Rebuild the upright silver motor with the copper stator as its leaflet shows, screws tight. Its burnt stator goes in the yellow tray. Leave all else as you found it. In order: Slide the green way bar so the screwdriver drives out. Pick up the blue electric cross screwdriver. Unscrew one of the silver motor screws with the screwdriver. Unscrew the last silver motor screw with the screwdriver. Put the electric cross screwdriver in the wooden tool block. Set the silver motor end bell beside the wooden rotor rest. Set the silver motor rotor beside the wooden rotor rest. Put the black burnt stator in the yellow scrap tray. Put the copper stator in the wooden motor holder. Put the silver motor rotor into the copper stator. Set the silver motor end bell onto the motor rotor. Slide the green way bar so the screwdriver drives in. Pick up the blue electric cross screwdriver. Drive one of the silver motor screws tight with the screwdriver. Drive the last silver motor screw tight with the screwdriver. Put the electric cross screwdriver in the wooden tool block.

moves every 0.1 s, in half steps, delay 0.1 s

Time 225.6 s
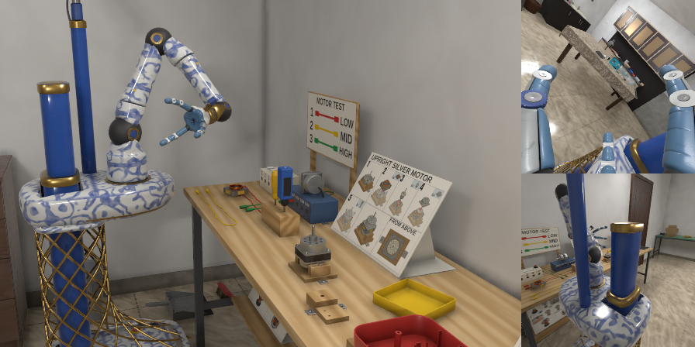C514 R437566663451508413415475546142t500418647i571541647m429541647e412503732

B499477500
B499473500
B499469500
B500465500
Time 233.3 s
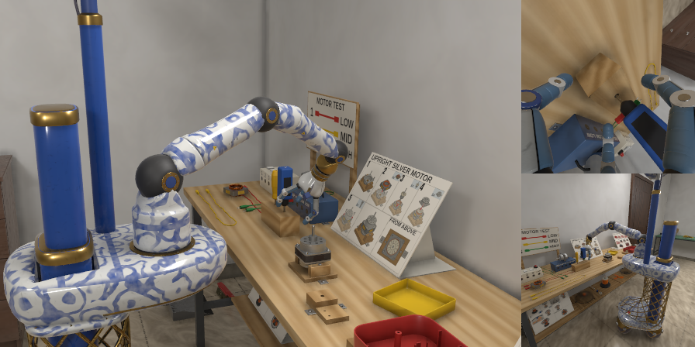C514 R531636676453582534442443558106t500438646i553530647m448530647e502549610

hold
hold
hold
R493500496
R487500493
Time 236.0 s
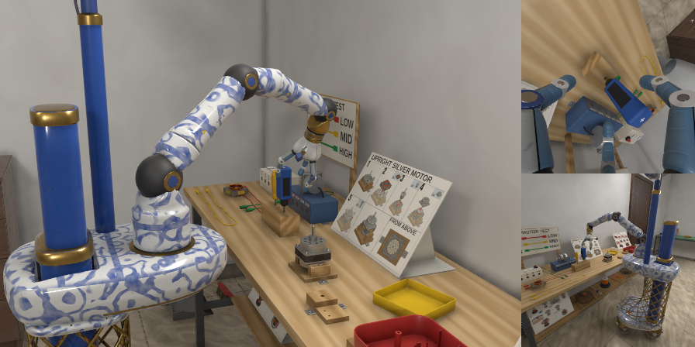C514 R530605672473593525446464576094t500444646i547527647m453527647e484525607

R481462532478520480500t500510500i490494500m510494500
R478476538478520480500t500509500i496498500m504497500
R477488542478520480500t500504500i496497500m504498500
R477498539480518483500t500501500i498499500
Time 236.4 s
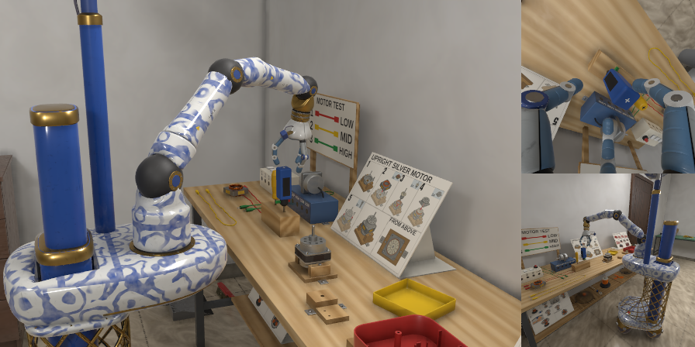C514 R527597678487598513454483587074t500454646i539523647m461522647e477524612

R480502534485516484500t500505499i491495498m509495498
R487502524489512489500t500502500i498499500m502499500
R491502514494506494500t500505500i495497499m505497499
R497502506497502497500t500499501i503501501m497502501
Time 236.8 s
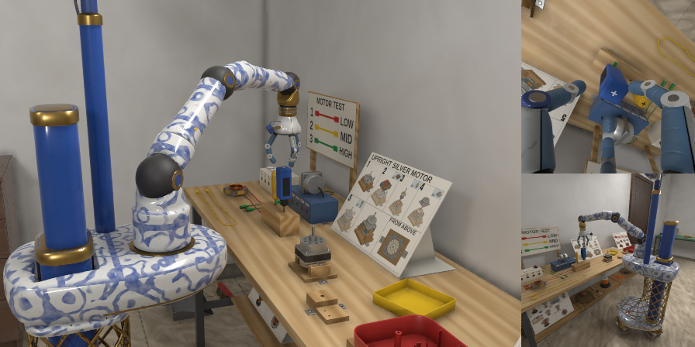C514 R523597685499600501464499593063t500459646i534519646m466519646e472530620

Rt500499500i502501500
hold
hold
R497508503500498500500t500502500i499500500m501499500
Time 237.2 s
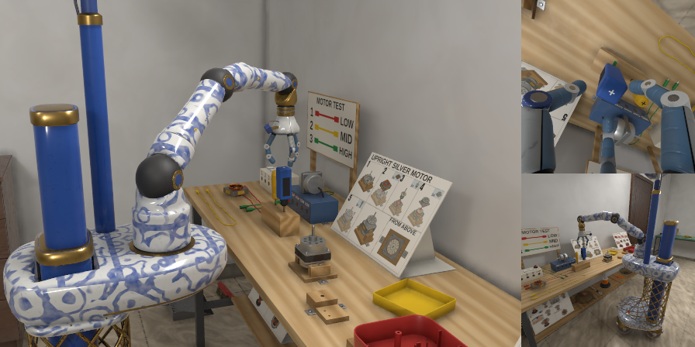C514 R523598686501600500465500594067t500458646i536520646m464521647e472531621

R493520507t500504500i495497500m506496499
R493538507501496501500t500502500i498499500m502499500
R494556506t500502500i497498500m503498500
R496564501t500510498i488493497m512493497
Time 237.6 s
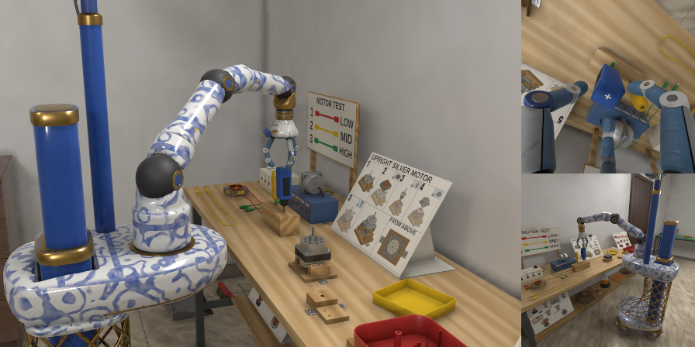C514 R522602687500600500463500593061t500461646i533519646m467519646e472532622

R497560500t500502500i499499500m501499500
R500544500t500504500i495497499m505497499
R501530499t500500501i502501501m498501501
R501516499t500504501i501501501m499501501
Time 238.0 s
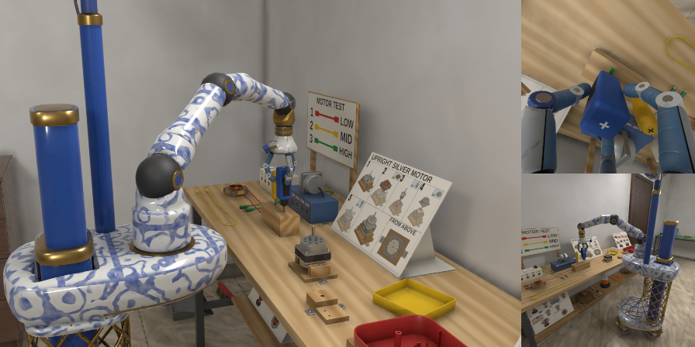C514 R521615687500600501463499593052t500465646i528516646m470517646e472534624

R499506499t500504501
Rt500505500
R500500500t500506500
Rt500508497i490494497m511494497
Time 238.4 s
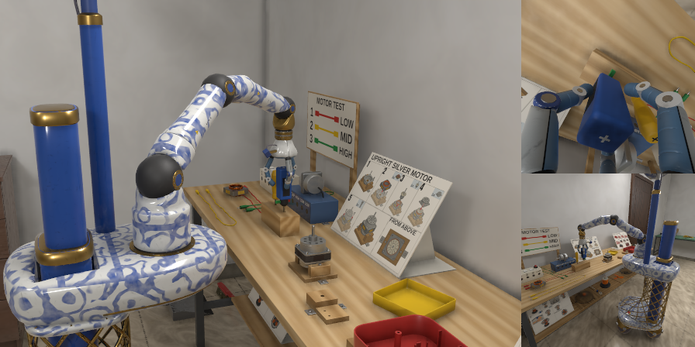C514 R521617687500600501463499593051t500469647i529517647m469517647e472535624

Rt500515494i480488492m521488492
Rt500520490i473484486m528484486
Ri476487488
R500496500
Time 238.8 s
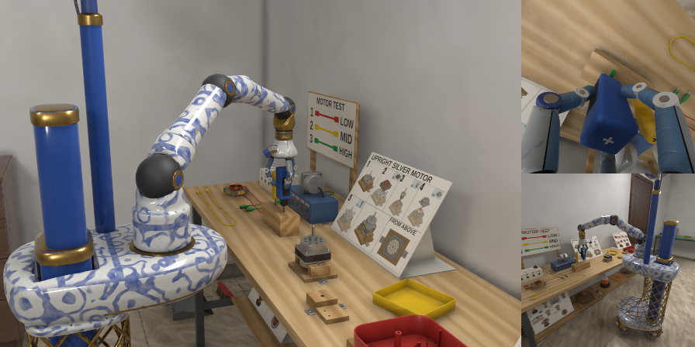C514 R521618687500600501463499593041t500473646i525513645m473515646e472535624

R500486500t500518492i477489489m525486488e493500504
R499472501e493496501
R497450500
R500432500
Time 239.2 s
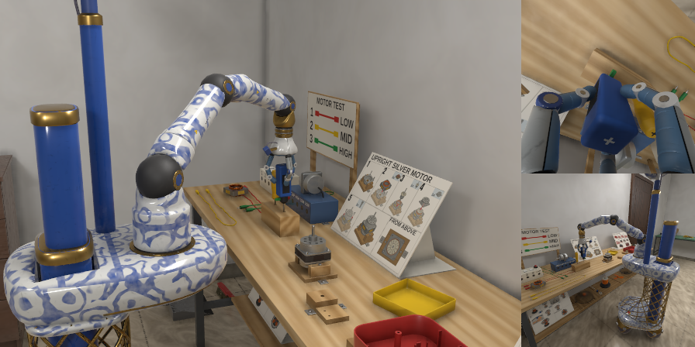C514 R521612687500600501463499593041t500474645i525513645m473515646e471534624

R501420501499500501500
R504416499497500503500
R509426475497500503500
R511444445497500503500
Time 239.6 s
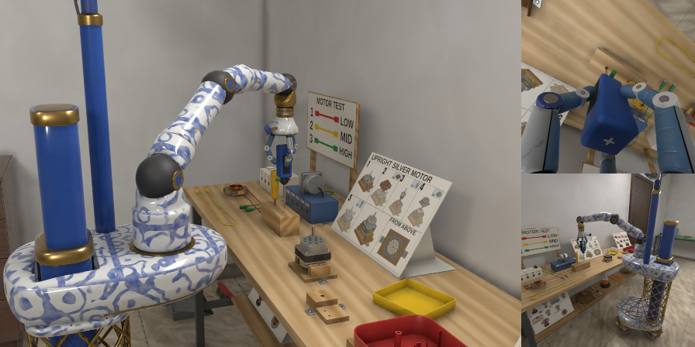C514 R522597687499600500463500593041t500474645i525513645m473515646e472532622

R509470418
R510490401
R510498393
R511498391e478448443
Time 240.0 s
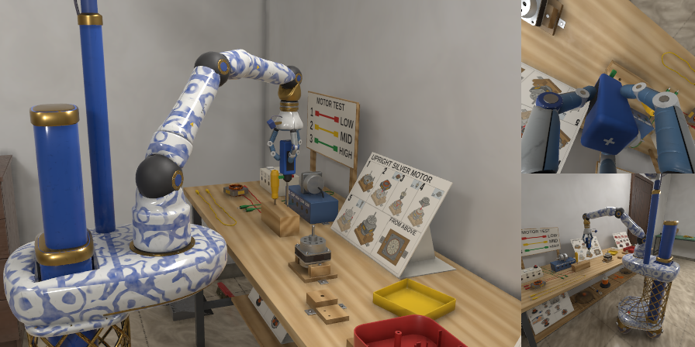C514 R524592668498600499463500593041t500474645i525513645m473515646e469519612

R510498393499502501500m525485487e481456446
R510498395
R511498394
R511498394
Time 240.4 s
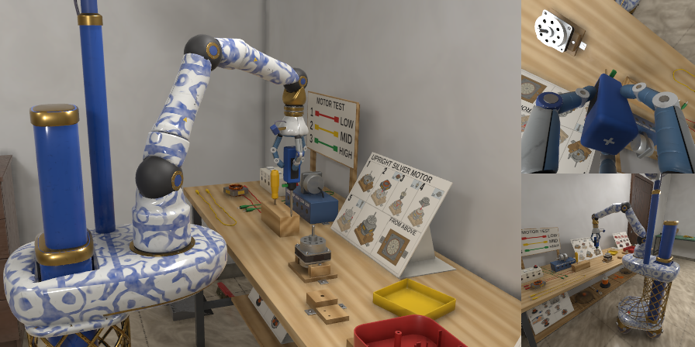C514 R527592644498600499464500593041t500474645i525513645m472515646e465508598

R510498393
R510498395
R510498407
R508498422
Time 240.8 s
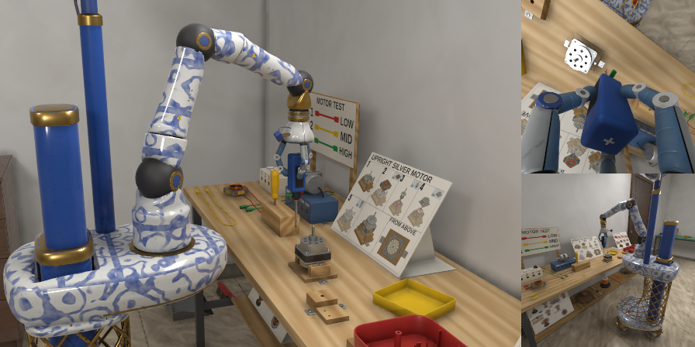C514 R529592621498600499464500593041t500474645i525513645m472515646e463502585

R505498445
R503498466
R503498486499500501500
R501498496
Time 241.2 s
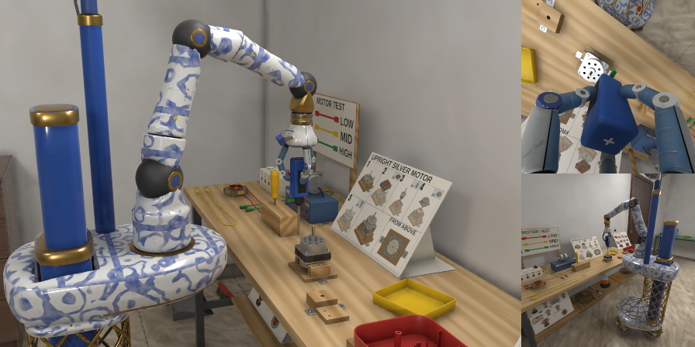C514 R530592610498600498464501593041t500474645i525513645m472515646e461500579

hold
hold
R499508499501500499500
R499518496503500500500
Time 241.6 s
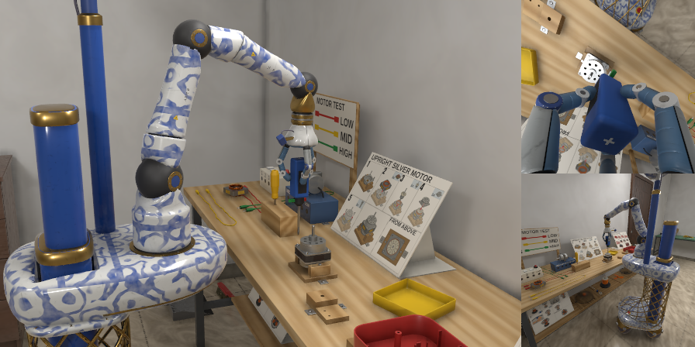C514 R530592610498600498464501593041t500474645i524513645m472515646e462500579

R499524493506500500500
R497528494
R499524496503500500500
R499516499
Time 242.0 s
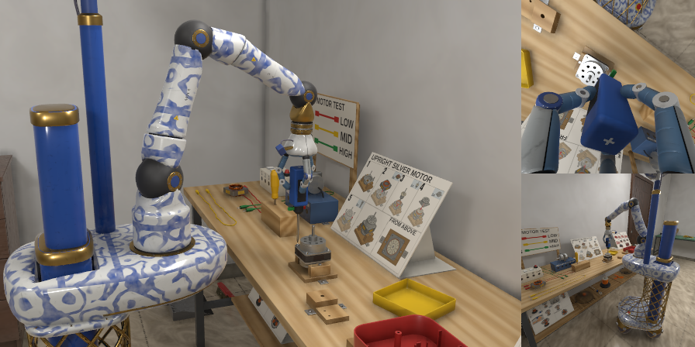C514 R530599609498600501464498593041t500474645i525513645m472515646e462500579

R499512499
R500510500
R500510500
hold
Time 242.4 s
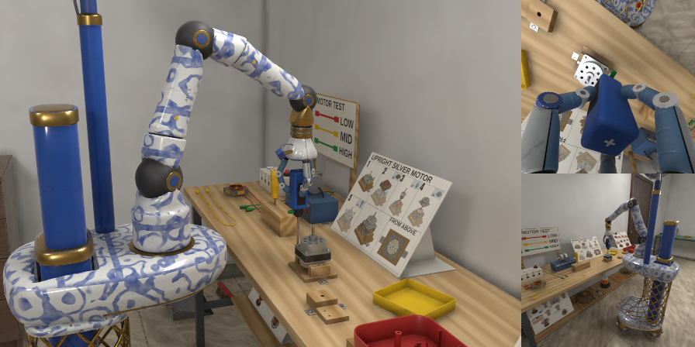C514 R530600609498600502464498593041t500474645i524514645m472515646e463501580

hold
Rt500516493i477488488m525484487
hold
hold
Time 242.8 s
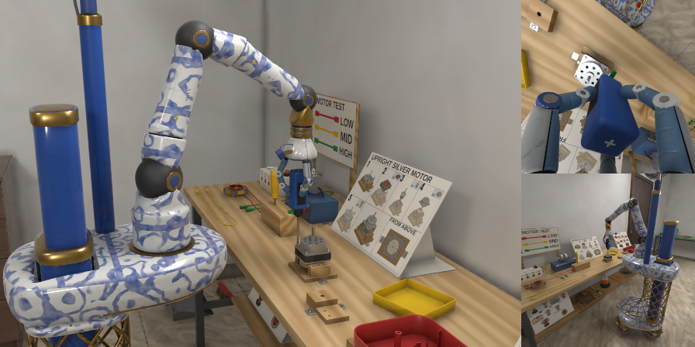C514 R530600609498600502464498593041t500474645i524514645m472515646e463501580

hold
hold
Rt500517493i479488490m526486488
hold
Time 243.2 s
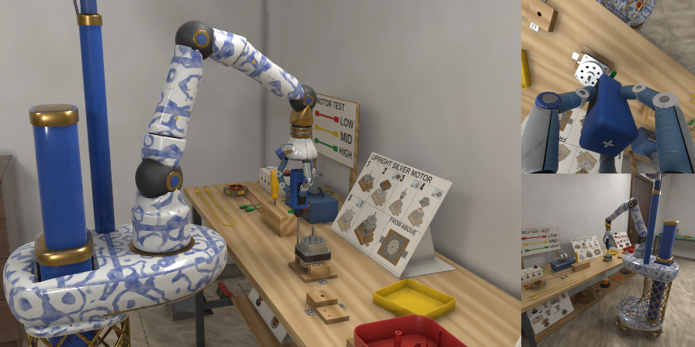C514 R530600609498600502464498593041t500474645i524513644m472514645e463501580

hold
hold
R500510500
hold
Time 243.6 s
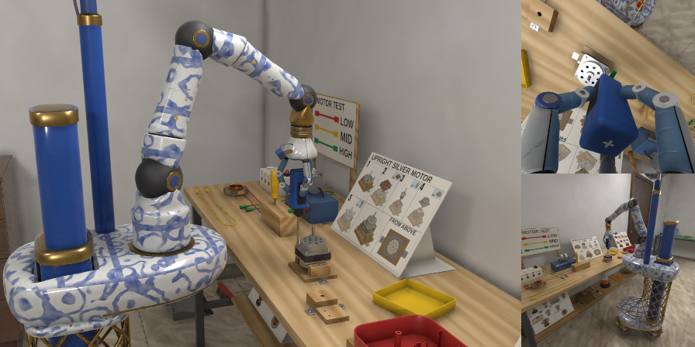C514 R530600609498600502464498593041t500474645i524513644m472514645e463500580

hold
hold
R499510499
hold
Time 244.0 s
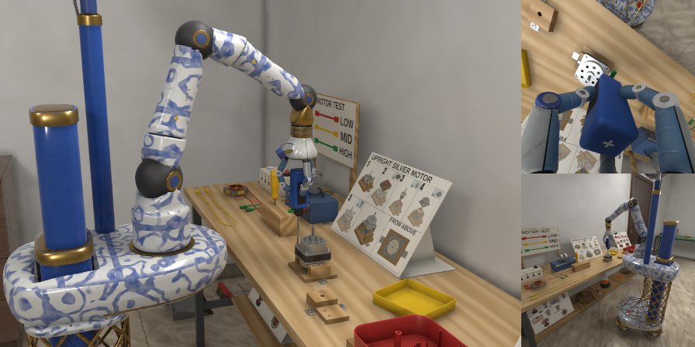C514 R530600609498600502464498593041t500474645i524513644m472514645e463501580

hold
R500510500
hold
hold
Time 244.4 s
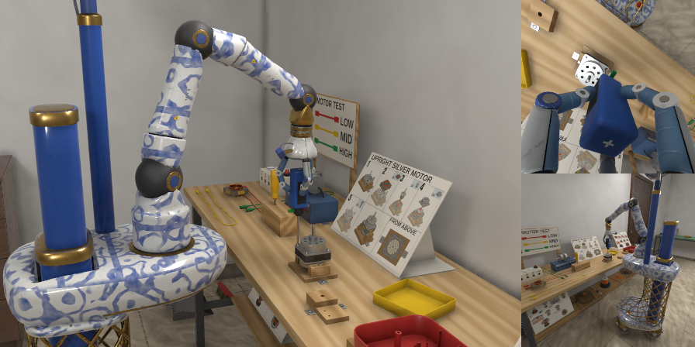C514 R530600609498600502464498593041t500474645i524513644m472514645e463500580

hold
hold
hold
hold
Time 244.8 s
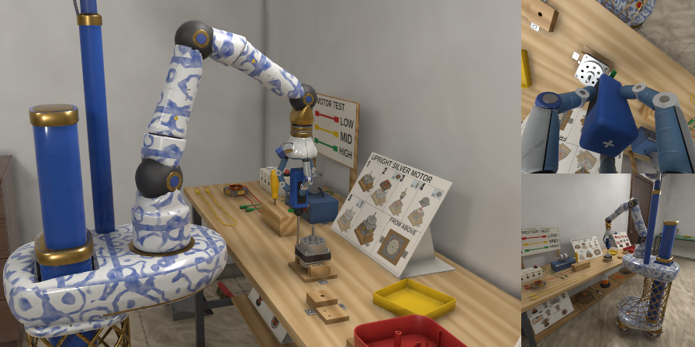C514 R530600609498600502464498593041t500474645i524513644m472514645e463500580

hold
hold
hold
hold
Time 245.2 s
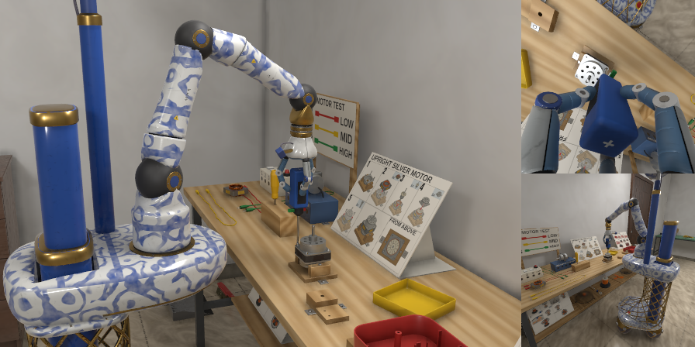C514 R530600609498600502464498593041t500474645i524513644m472514645e463500580

Ri479487489m527486487
hold
hold
hold
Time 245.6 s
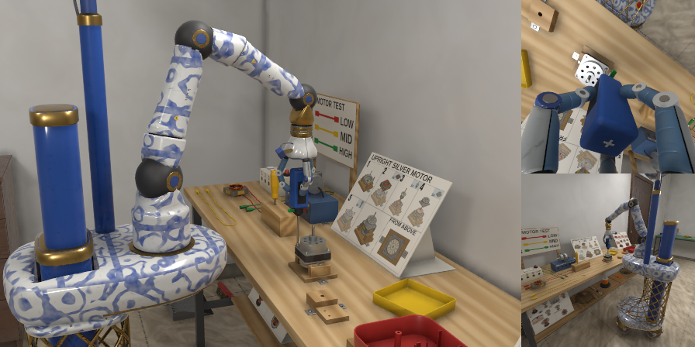C514 R530600609498600502464498593041t500474645i525513644m473515645e463500580

hold
R500502500
R500492500
R500474500
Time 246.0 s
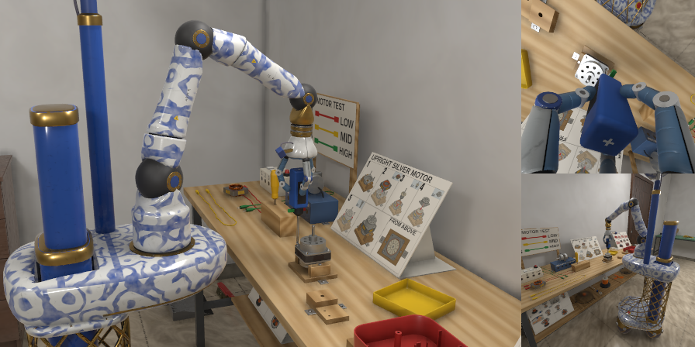C514 R530599609498600501464498593041t500473645i525512645m473515645e463500579

R501456496i477489489m525485488
R514458472
R530472448
R552486447e524506510
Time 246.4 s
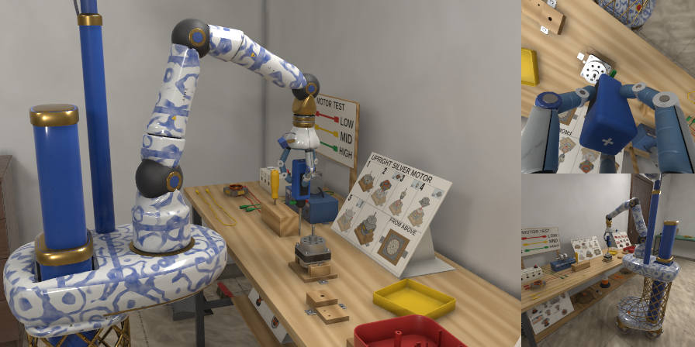C514 R533591603498600502464498593041t500473645i525513645m473515646e462499576

R568496461500502500500
R568502487
R559500504
R541498508
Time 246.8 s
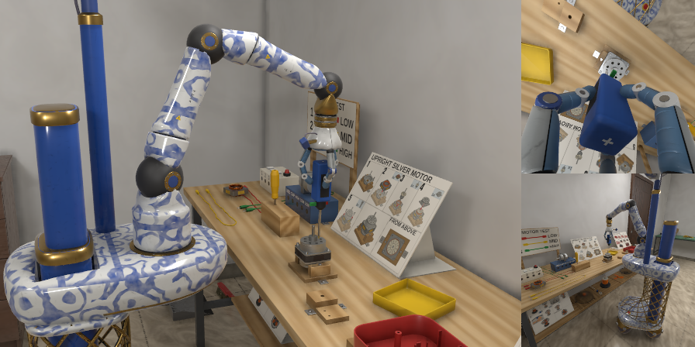C514 R546591598497600501464498593041t500473645i525513645m472515646e469502581

R524500507
R511500503
hold
hold
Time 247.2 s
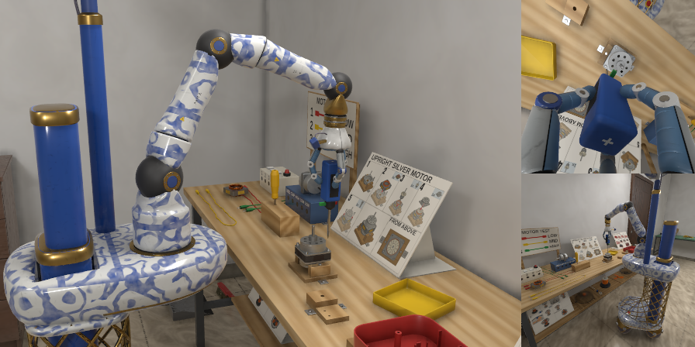C514 R551592599497600501464498593041t500473645i525513645m472515646e475505584

hold
R500508500
R499520499499500499500
R499528499
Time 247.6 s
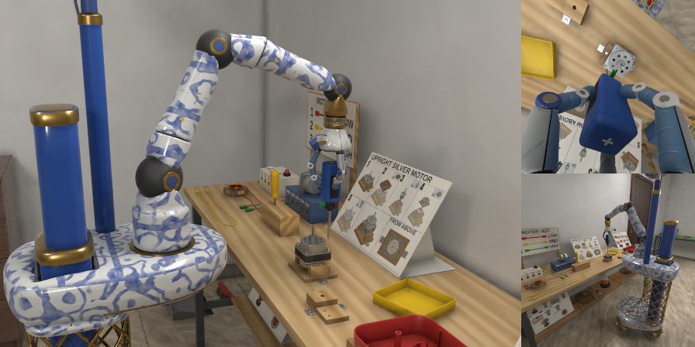C514 R551594599498600501464498593041t500473645i525513645m472515646e475506584

R499530499500500497500
R499526499
R499518499
R500514500
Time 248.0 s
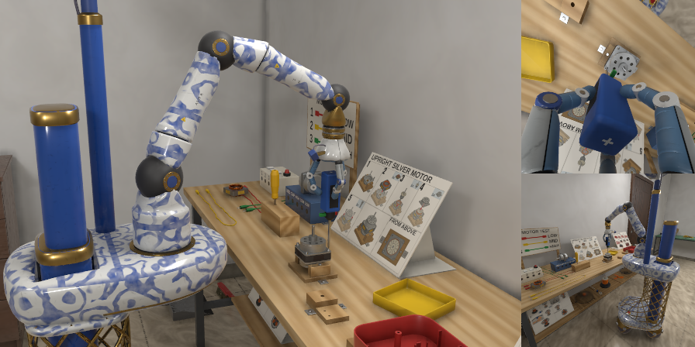C514 R551600599499600501464499593041t500473645i525513645m472515646e476506585

R500512500
R499510499
hold
hold
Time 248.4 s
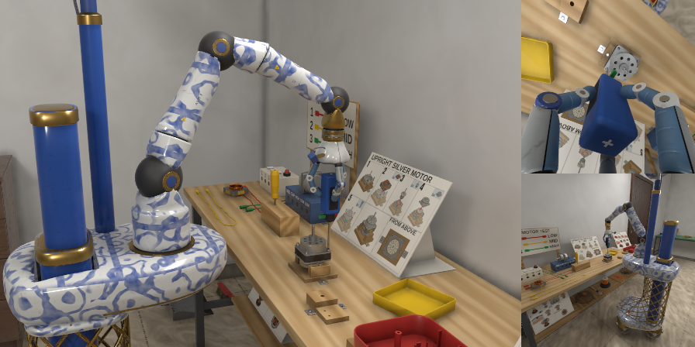C514 R550601599500600501464499593041t500474645i524513644m472515645e476506585

hold
hold
hold
hold
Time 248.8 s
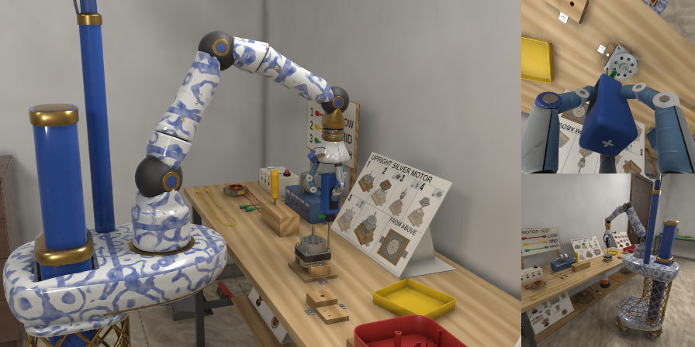C514 R550601599500600501464499593041t500474645i524513644m472515645e476506585

hold
hold
hold
hold
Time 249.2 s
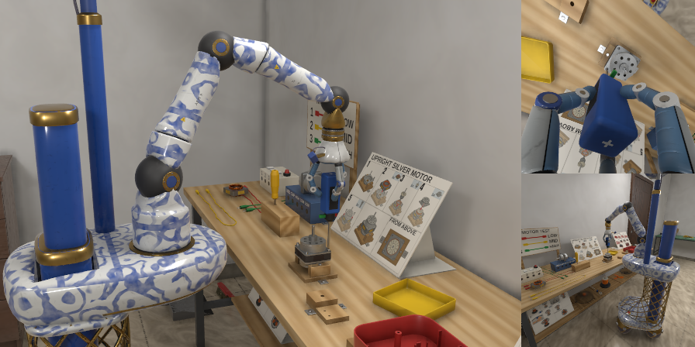C514 R550600599500600501464499593041t500474645i524513644m472515645e476506585

hold
hold
R500510503
hold
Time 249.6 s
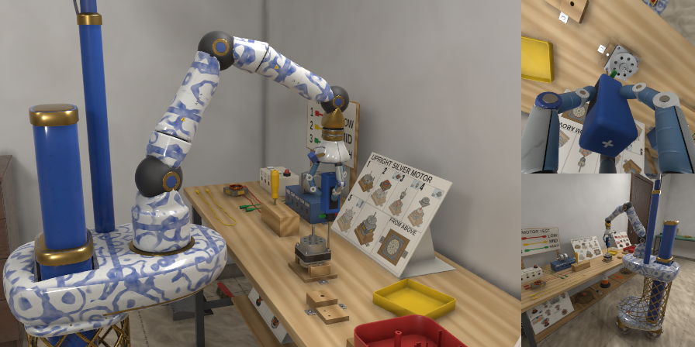C514 R550600599500600501464499593041t500474645i524513644m472515645e476506585

Rt499516494m526485487
hold
hold
hold
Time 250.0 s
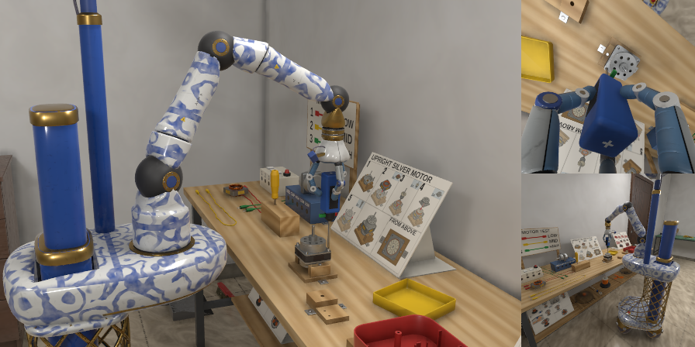C514 R550600599500600501464499593041t500474645i524513644m472514645e476506585

R500512500
hold
R500512500
hold
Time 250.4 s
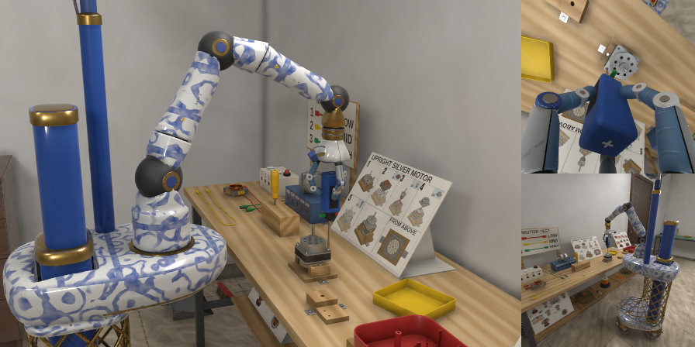C514 R551600599500600501464499593041t500474645i524513644m472514645e476506585

R500512500
hold
hold
hold
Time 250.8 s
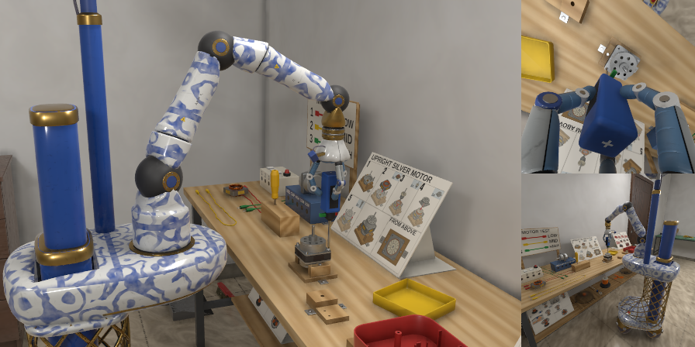C514 R551600599500600501464499593041t500474645i524513644m472514645e476506585

hold
hold
hold
hold
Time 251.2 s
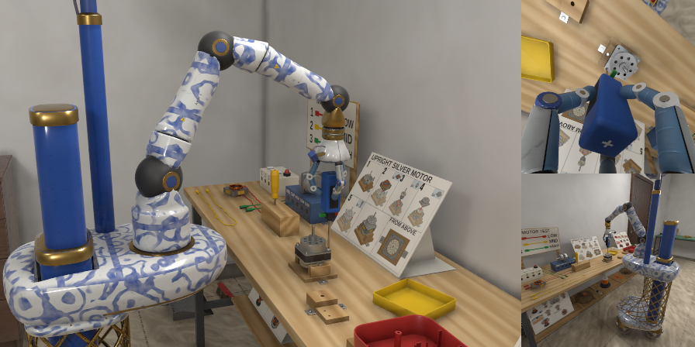C514 R551600599500600501464499593041t500474645i524513644m472514645e476506585

hold
hold
R500500500t499517494i479488490
R499486501
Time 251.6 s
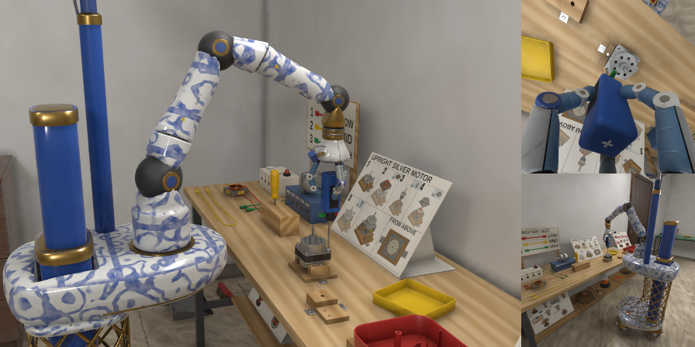C514 R551599599499600501464499593041t500473645i524513644m472514645e476506585

R497464506
R493446515
R484460549
R472486583e484504530
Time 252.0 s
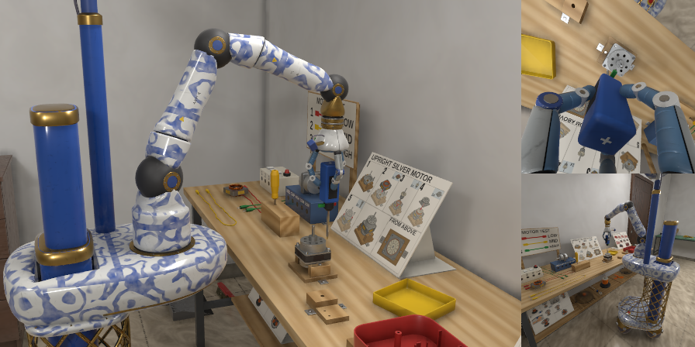C514 R549591604499600501464499593041t500473646i525512644m473514645e473505584

R466498600
R465498601500502500500
R468498599500502500500
R469498600
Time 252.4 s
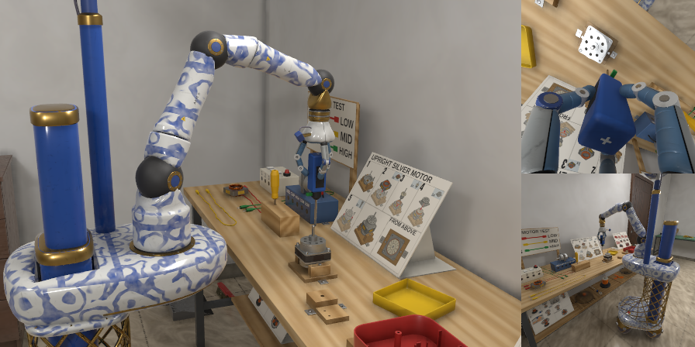C514 R542591624499600501465499594041t500473646i525512644m473514645e470506590

R468498601
R466498600500502500500
R466498600
R466498603t499518492i478490490m525485486e494530551
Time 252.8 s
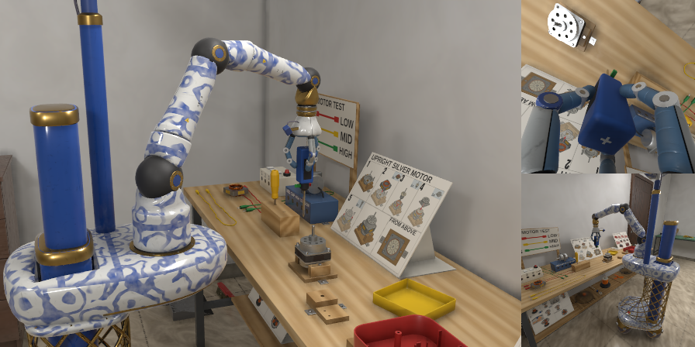C514 R535591647499600500466500594041t500473646i525512644m473514645e470510599

R468498601501500499500
R468498601
R466498600
R468500599
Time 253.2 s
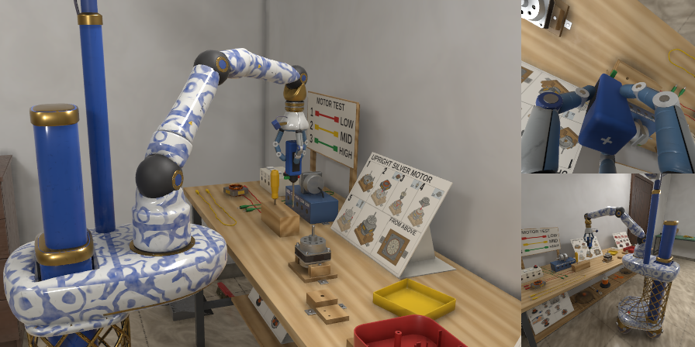C514 R527591669499600500466500594041t500473646i525512645m473514645e469518611

R472508586501502499500
R479516568
R488520537
R497522511
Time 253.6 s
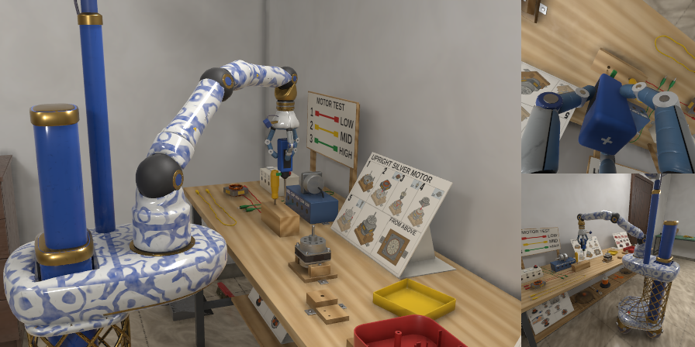C514 R522594687500600500467500594041t500473646i525512645m473514645e471530621

R501512499
R501502499
hold
hold
hold
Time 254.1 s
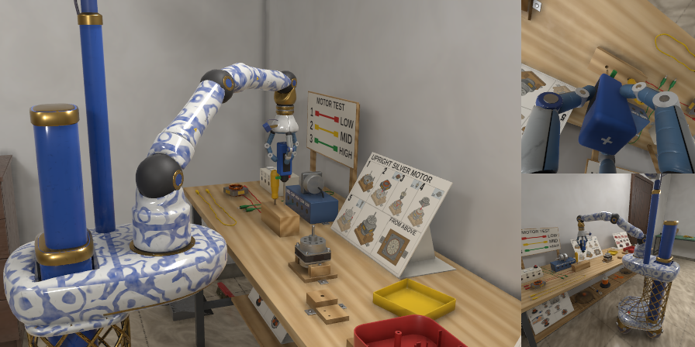C514 R522597687500600501467499594041t500473646i525512645m473514645e471532622

hold
R499508499499500501500
R499518499497500500500
R500524500
R500528500
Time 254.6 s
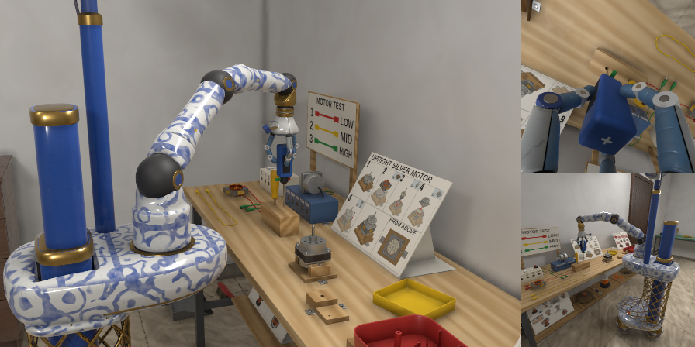C514 R522600687499600499467500594041t500473646i525512645m473514645e471533623

R500538500500500500500
R499546499
R499552499e494512511
R499554499
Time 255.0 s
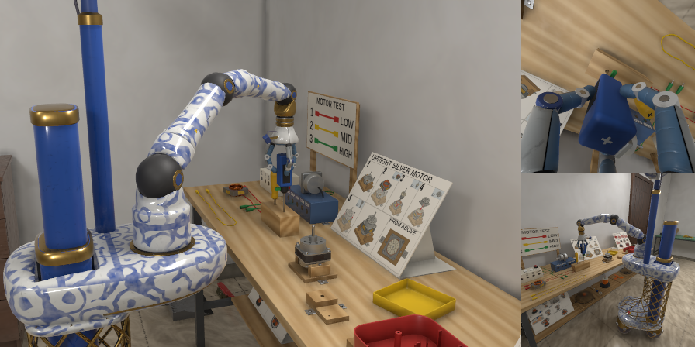C514 R522608687499600499467501594041t500473646i525512645m473514645e471534624

R500540500
R501522499
R499508499
hold
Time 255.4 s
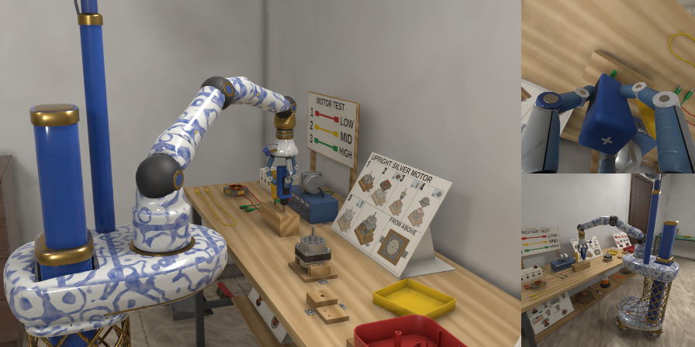C514 R522617687499600499467501594041t500473646i525513645m473514645e471537626

Rt499518492m525484487
hold
R501498499t499514494i483492493m519488491
R501500499t500505498i494497498m507496498
R500500500t500499500i501500500m500501500
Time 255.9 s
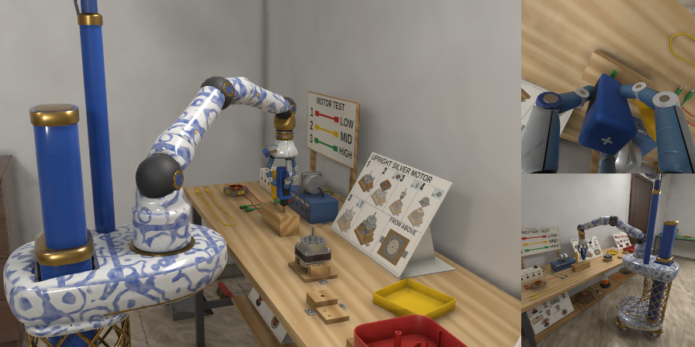C514 R522618687499600499467501594041t500473646i525513645m472514645e471537626

Rt500499500i501501500m499501500
Rt500498500i501501500m499501500
Rt500498500i502501500m499501500
Rt500492500i505503500m496503500
Rt500487500i511508501m489507500
Rt500487500
